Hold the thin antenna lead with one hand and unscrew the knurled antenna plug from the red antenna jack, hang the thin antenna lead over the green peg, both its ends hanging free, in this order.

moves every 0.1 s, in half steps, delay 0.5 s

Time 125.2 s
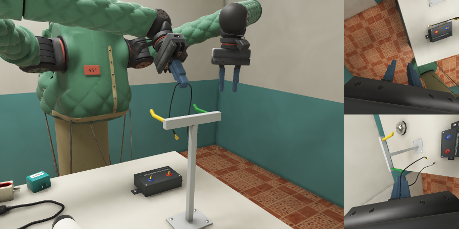C515 R512527422537571440463571560000e379474401 L548537462500600500400500504029e586465582

hold
hold
hold
hold
hold
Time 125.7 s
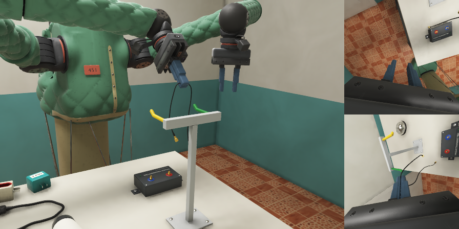C515 R512527422537571440463571560000e379474401 L548537462500600500400500504029e586465582

hold
hold
hold
hold
hold
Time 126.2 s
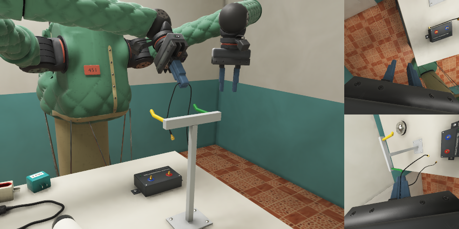C515 R512527422537571440463571560000e379474401 L548537462500600500400500504029e586465582

hold
hold
hold
hold
hold
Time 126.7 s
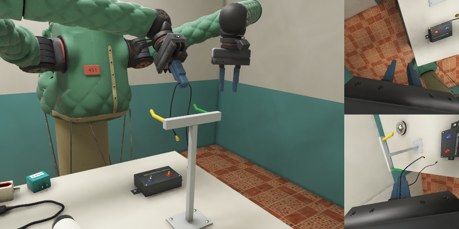C515 R512527422537571440463571560000e379474401 L548537462500600500400500504029e586465582

hold
hold
hold
hold
hold
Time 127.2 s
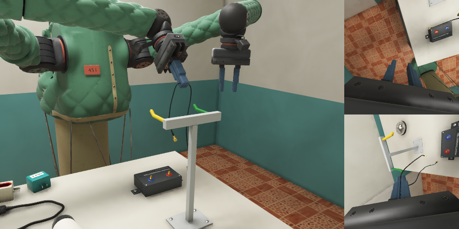C515 R512527422537571440463571560000e379474401 L548537462500600500400500504029e586465582

hold
hold
hold
hold
hold
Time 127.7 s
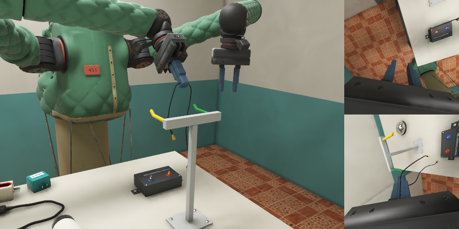C515 R512527422537571440463571560000e379474401 L548537462500600500400500504029e586465582

hold
hold
hold
hold
hold
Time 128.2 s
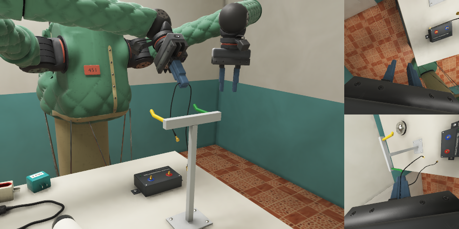C515 R512527422537571440463571560000e379474401 L548537462500600500400500504029e586465582

hold
hold
hold
hold
hold
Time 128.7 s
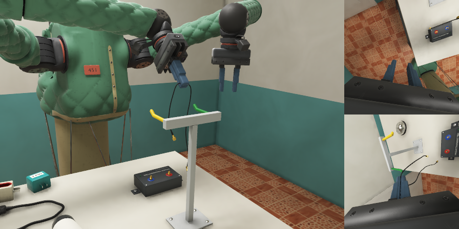C515 R512527422537571440463571560000e379474401 L548537462500600500400500504029e586465582

hold
hold
hold
hold
hold
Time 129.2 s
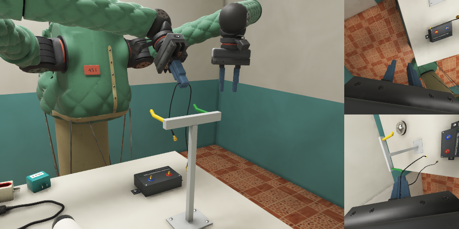C515 R512527422537571440463571560000e379474401 L548537462500600500400500504029e586465582

hold
R501498496500506500500
R504500491500510500500
R511504482500516500500
R515508472500522500500
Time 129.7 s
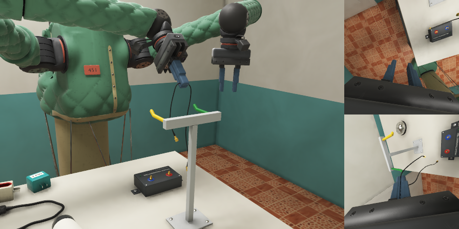C515 R512527422537571440463571560000e379474401 L548537462500600500400500504029e586465582

R521510465500526500500
R523510461500526500500e550508506
R522510457500522498500e542508506
R522510457500514498500e533516501 L496496501
R516508458500506498500
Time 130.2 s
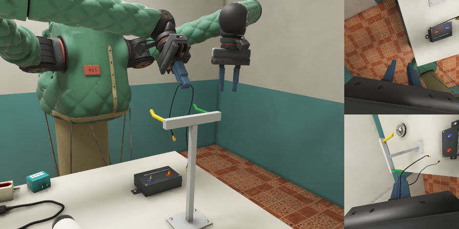C515 R513527420532571437467571563000e382474401 L548537462500600500400500504029e586465582

R510510461501498494500
R502512469502490489500
R494512479503484485500
R487512484504480481500
R483514489506478478500
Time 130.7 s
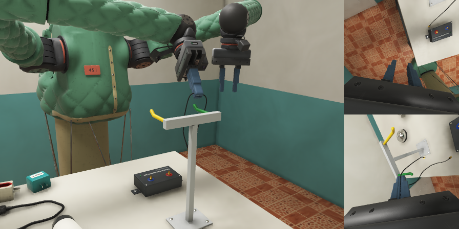C515 R521531407519571432482571568000e392476402 L548537462500600500400500504029e586465582

R484516493506480480500
R487518495505482483500
R489520498503484485500
R492520500503486487500
R492520500503488487500
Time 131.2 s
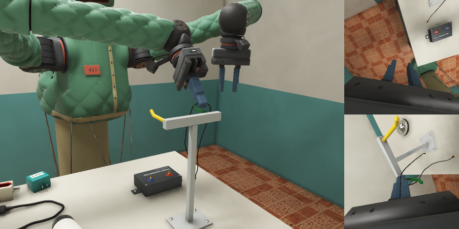C515 R521535401533570436482571568000e382482399 L548537462500600500400500504029e586465582

R494520499503488487500
R494518501502490489500
R495514503502492491500
R496510503501494496500e491514498
R496506501501496496500e496510499
